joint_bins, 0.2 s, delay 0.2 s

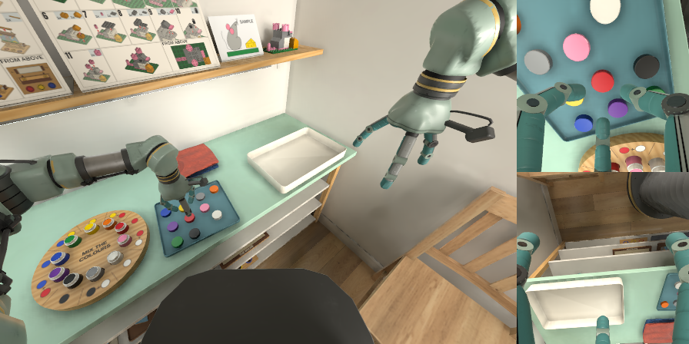R joints 110 56 -82 109 -125 141 92, 423 -311 1113, 0 1 -100, 0 100 1, 142, tips 0 -82 147, 71 41 147, -71 41 147. L joints 84 49 -95 106 -127 98 -114, 478 246 860, 0 1 -100, -79 -61 0, 45, tips 0 30 146, 26 -15 147, -26 -15 147. Torso joints 342. Base. Camera 110 -11 1381, 72 0 -69, -1 -100 -1

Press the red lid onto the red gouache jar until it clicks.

127 131 127 126 128 127 125 255 128 128 128 128 128 128 128 128 128 129 125 128 127 127 129 130 81 128 128 128 128 128 128 128 128 128 128 128 129 128
